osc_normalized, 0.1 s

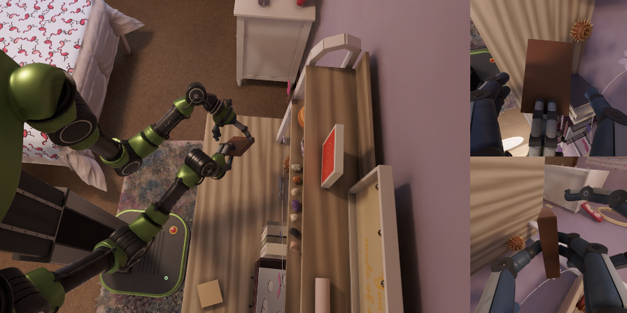R 482 342 316, 34 74 -59, -19 66 72, 16, tips 0 -15 145, 12 18 147, -12 18 146. L 486 400 333, 31 -29 -90, 92 -14 36, 122, tips 0 70 145, 12 -68 147, -12 -69 147. Camera 540 -133 1539, -3 35 -94, 100 9 0

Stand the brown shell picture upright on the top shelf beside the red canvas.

[-0.002, -0.010, 0.012, 0.011, 0.016, 0.000, 0.99, 0.000, 0.000, 0.000, 0.000, 0.000, 0.000, 0.000, 0.000, 0.000, -0.010, 0.011, 0.017, -0.020, -0.008, -0.007, -0.90, 0.000, -0.014, 0.000, 0.000, 0.014, 0.000, 0.000, 0.015, 0.000]
